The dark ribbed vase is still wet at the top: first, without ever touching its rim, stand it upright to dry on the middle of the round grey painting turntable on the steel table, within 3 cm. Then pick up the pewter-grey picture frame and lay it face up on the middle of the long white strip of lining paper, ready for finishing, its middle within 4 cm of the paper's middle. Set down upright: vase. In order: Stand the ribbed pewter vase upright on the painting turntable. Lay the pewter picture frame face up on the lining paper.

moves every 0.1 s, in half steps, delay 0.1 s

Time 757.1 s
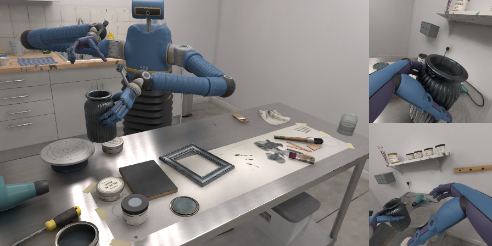C524 R399570563544555429421487440116t515473639i523611642m506611642r489611637e285569663 L424607498420550467462500592111t514522641i522396642m505395641r489396638e559604609

R499496504 L400506475499508501500
L414514477
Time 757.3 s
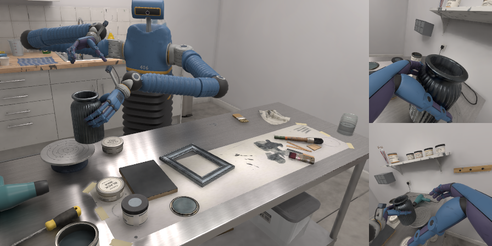C524 R399570563544555429421487440116t515473639i523611642m506611642r489611637e285569663 L413608495419550470465500594111t514522641i523396642m505395641r489396638e550604605

L430520481499502499500
L452526487
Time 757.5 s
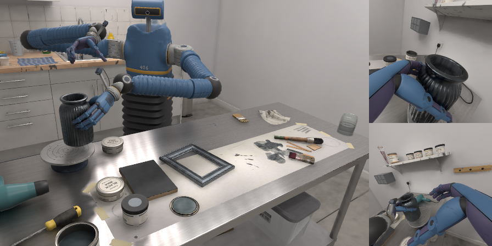C524 R399570563544555429421487440116t515473639i523611642m506611642r489611637e285569663 L402611492418550472467500594111t514522641i522396642m505395641r489396638e538605601

L470526494499500501500
L487516499
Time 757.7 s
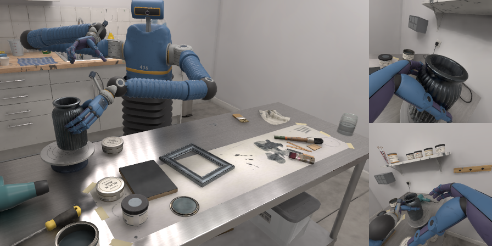C524 R399570563544555429421487440116t515473639i523611642m506611642r489611637e285569663 L399615491418550472467500594111t514522641i522396642m505395641r489396638e534607600

L497504503
hold
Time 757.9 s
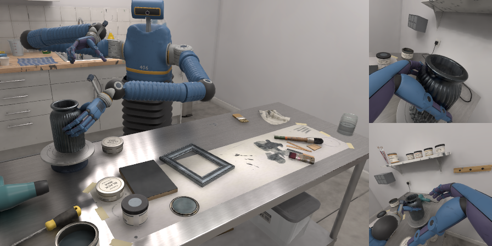C524 R399570563544555429421487440116t515473639i523611642m506611642r489611637e284569663 L398616491418550472467500595111t514522641i522396642m505395641r489396638e533608600

Lt502474506
hold
hold
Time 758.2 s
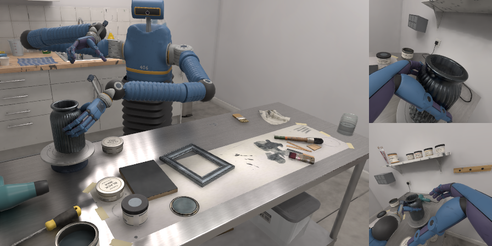C524 R399569563544555429421487440116t515473639i523611642m506611642r489611637e284569663 L398616491418550471467500594110t514522641i522397642m505395641r489396638e533608600

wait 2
L506492503
hold
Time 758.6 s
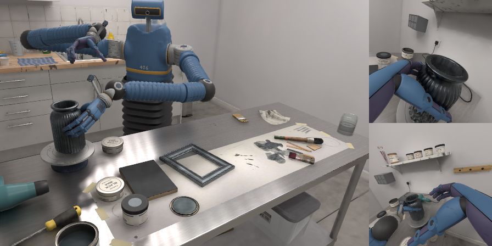C524 R399570563544555429421487440116t515473639i523611642m506611642r489611637e284569663 L398616491418550471467500594110t514521641i522397642m505395641r489396638e533608600

hold
hold
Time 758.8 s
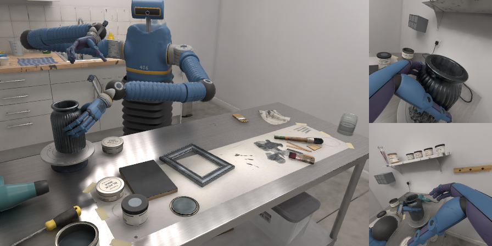C524 R399570563544555429421487440116t515473639i523611642m506611642r489611637e285569663 L398616491418550471467500594110t514521641i522397642m505395641r489396638e533608600

hold
L500494500t504475506i499526500m501513499r500504501
L496496496
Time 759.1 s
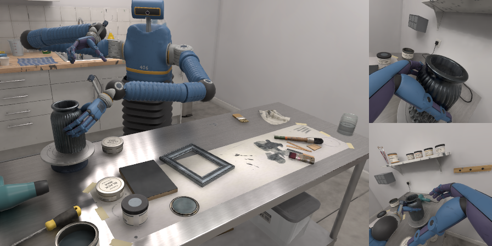C524 R399570563544555429421487440116t515473639i523611642m506611642r489611637e285569663 L398616491418550471467500594110t514522641i522397642m505395641r489396638e533608600

L494498495
L494498495
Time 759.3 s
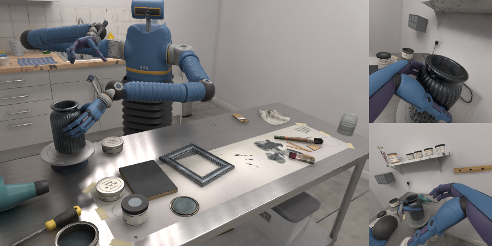C524 R399570563544555429421487440116t515473639i523611642m506611642r489611637e285569663 L398617490418550471467500594110t515522641i522397642m505396641r489397638e533608600

L497498497
L499500501
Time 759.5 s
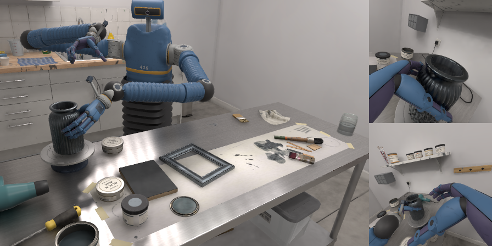C524 R399570563544555429421487440116t515473639i523611642m506611642r489611637e285569663 L397617489418550471467500594110t515522641i522397642m505396641r489397639e531609600

L500502503
L500504503
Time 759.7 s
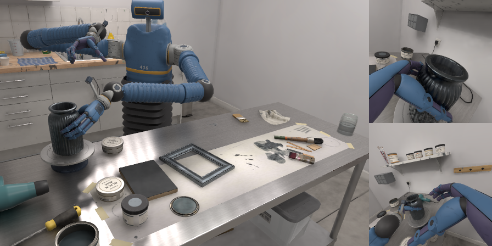C524 R399570563544555429421487440116t515473639i523611642m506611642r489611637e285569663 L397618489418550471467500594110t515522641i522397642m505396641r489397639e531609599

L503504503
L503506503t501475506r500502500
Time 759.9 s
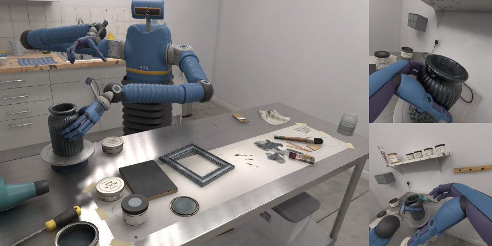C524 R399570563544555429421487440116t515473639i523611642m506611642r489611637e284569663 L396619489418550471467500594110t515522641i522397642m506396641r489397639e531609600

L503492503
hold
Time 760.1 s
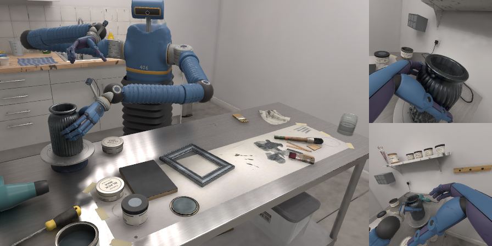C524 R399569563544555429421487440116t515473639i523611642m506611642r489611637e284569663 L396619489418549471467501594110t515522640i523397642m506396641r489397639e531610600

hold
hold
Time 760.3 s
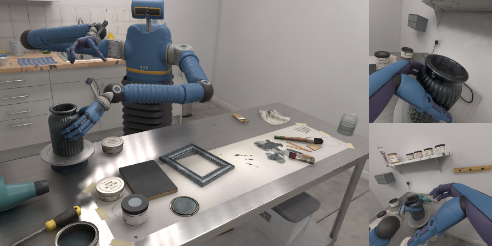C524 R399570563544555429421487440116t515473639i523611642m506611642r489611637e284569663 L397619489418550471467501594110t514522640i523397642m506396641r489397638e531610600

hold
hold
L503494503t503479505i499522500m500510499
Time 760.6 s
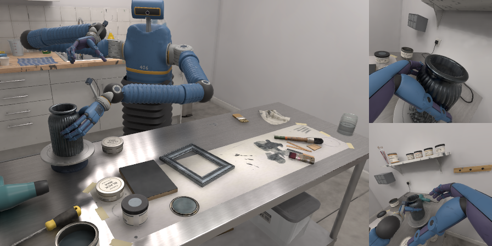C524 R399570563544555429421487440116t515473639i523611642m506611642r489611637e284569663 L397619489418550471467501594110t514522640i523398642m506396641r489397638e531610600

L503496503t501492503i500509501m500504500r500501500
Lt500501500i500499500m500499500r500499500
hold
Lt501497501r500499500
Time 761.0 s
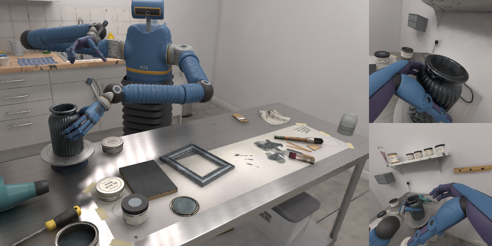C524 R399569563544555429421487440116t515473639i523611642m506611642r489611637e284569663 L397619489418550471467501594116t513526639i523395642m506394641r489396638e531610600

Lt501498501i500500501m500499500r500499500
Lt501500500i500498500m500498500r500498500
Lt501503499i500494500m500494500r500494500
Lt502506497i500491498m500493499r500490497
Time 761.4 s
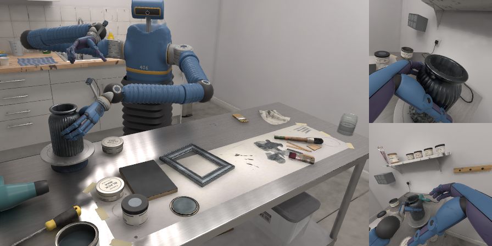C524 R399570563544555429421487440116t515473639i523611642m506611642r489611637e284569663 L397619489418550471467500594116t513526639i523394643m506392641r489394638e531610600

L506496503t502510495i500490496m500492497r501489495
L526494511t501509495i500490494m500491495r501491494
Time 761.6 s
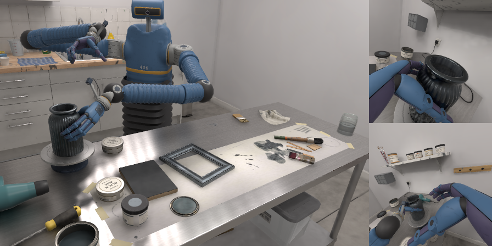C524 R399569563544555429421487440116t515473639i523611642m506611642r489611637e285569663 L397619489418550471467500594116t514531637i523387641m506386640r489386636e531610600

L549488521t500508495i500490493m500490494r501491494
L572484532t500508494i500490493m500490493r500491494
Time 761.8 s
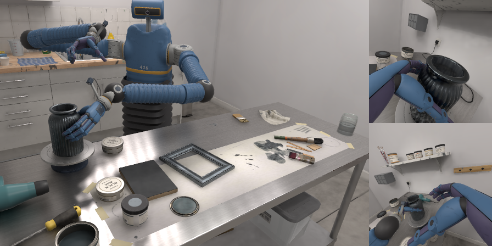C524 R399570563544555429421487440116t515473639i523611642m506611642r489611637e285569663 L400619490418550471467500594116t515537633i523380637m506380637r490380632e536610601

L580480540t500508493i500490492m500490492r500491493
L576480544t501509491i500490491m500490491r500492493
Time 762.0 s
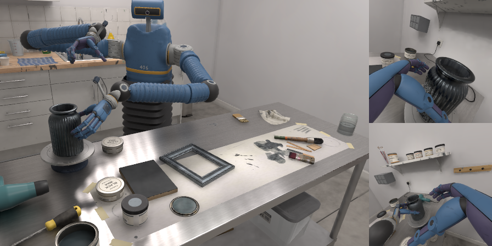C524 R399570563544555429421487440116t515473639i523611642m506611642r489611637e284569663 L405617493418550471467500594116t515541630i523375634m506375633r490376629e540610602

L564478546i500493494m500493494r500492493
L548480545
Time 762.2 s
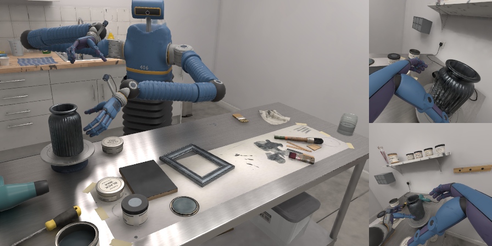C524 R399569563544555429421487440116t515473639i523611642m506611642r489611637e284569663 L414616497418550471467501594116t515547625i523369628m506369628r490370624e549609605

L537482540r500497498
L521488525
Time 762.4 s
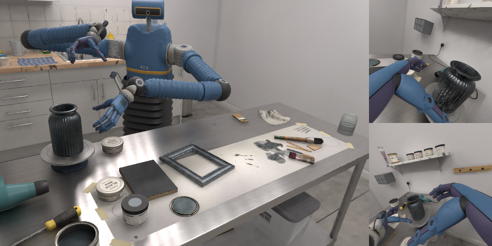C524 R399569563544555429421487440116t515473639i523611642m506611642r489611637e284569663 L419614502418549471467500594116t516550622i523365625m506365625r490365621e555609608

L507494510
hold
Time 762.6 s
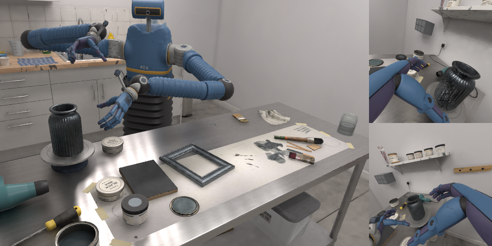C524 R399569563544555429421487440116t515473639i523611642m506611642r489611637e285569663 L422613504418549471467500594116t516550622i523365625m506365625r490364620e559609609

hold
hold
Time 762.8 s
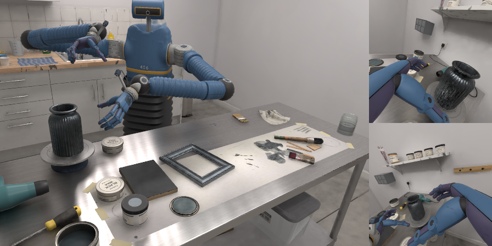C524 R399570563544555429421487440116t515473639i523611642m506611642r489611637e285569663 L422613504418550471467500594116t516550622i523365625m506365625r490364620e559609609

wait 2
L496496504
hold
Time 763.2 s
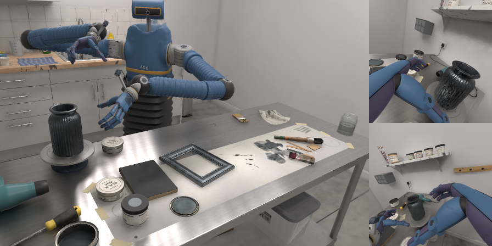C524 R399569563544555429421487440116t515473639i523611642m506611642r489611637e285569663 L422613504418550471467500594116t516550622i523365625m506365625r490364620e559609609

hold
hold
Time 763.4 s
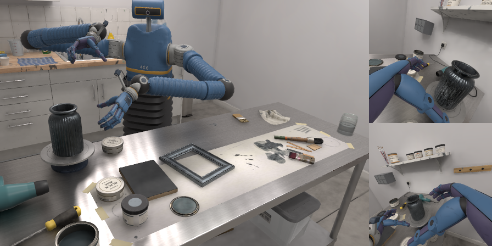C524 R399569563544555429421487440116t515473639i523611642m506611642r489611637e285569663 L421613505418550471467500594116t516550622i523365625m506365625r490364620e559609609

Rt514500500
Rt514504501
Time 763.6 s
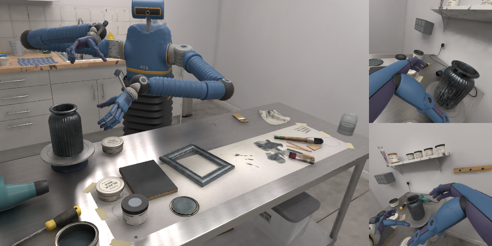C524 R399569563544555429421487440116t516473639i523611642m506611642r489611637e285569663 L421613505418550471467500594116t516550622i523365625m506365625r490364620e559609609

Rt514504501
Rt514503499
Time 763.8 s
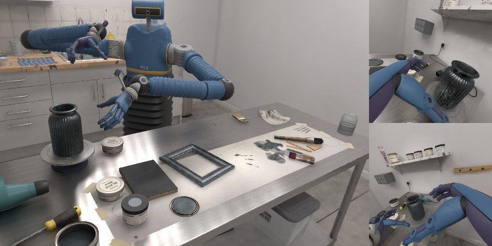C524 R399569563544555429421487440116t528476640i523611642m506611642r489611637e285569663 L421613505418550471467500594116t516550622i523365625m506365625r490364620e559609609

Rt513501498
Rt513500498
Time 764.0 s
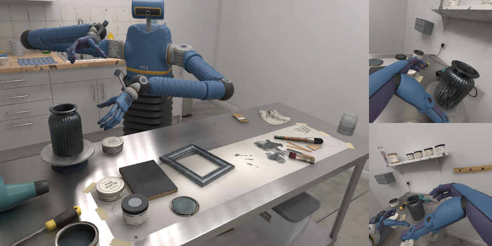C524 R399569563544555429421487440116t538477639i523611642m506611642r489611637e285569663 L421613505418550471467500594116t516550622i523365625m506365625r490364620e559609609

Rt513500497
Rt513500497
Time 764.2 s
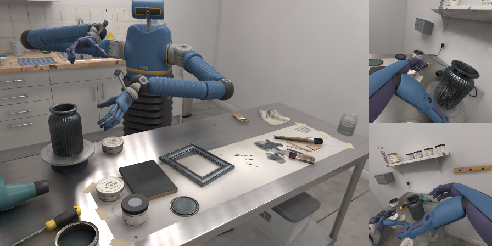C524 R399569563544555429421487440116t548477637i523611642m506611642r489611637e285569663 L421613505418550471467500594116t516550622i523365625m506365625r490364620e559609609

Rt513501496
Rt513501496
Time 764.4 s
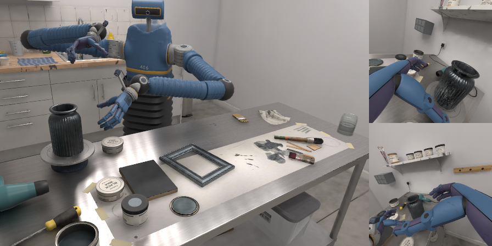C524 R399569563544555429421487440116t555477635i523611642m506611642r489611637e285569663 L421613505418550471467500594116t516550622i523365625m506365625r490364620e559609609

Rt513501496
Rt512501495
